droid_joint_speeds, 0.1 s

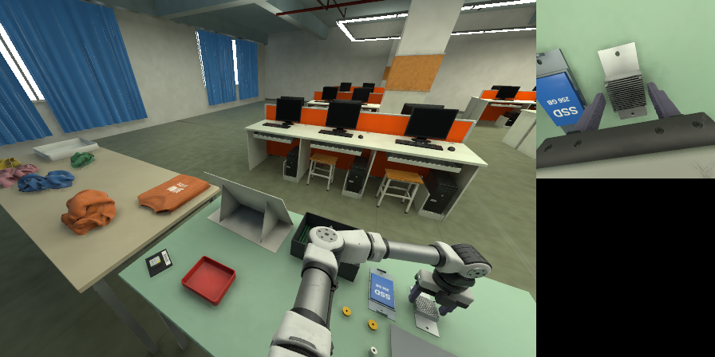R joints 7 81 91 83 99 88 -71, 625 -439 34, 0 0 -100, -32 -95 0, 68. Torso joints 654. Base. Camera 259 15 670, 85 14 -51, 16 -99 0

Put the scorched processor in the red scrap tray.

[-0.14, 0.17, -0.13, 0.14, -0.16, 0.16, 0.02, 0.54, 0.000, 0.000, 0.000, 0.00]
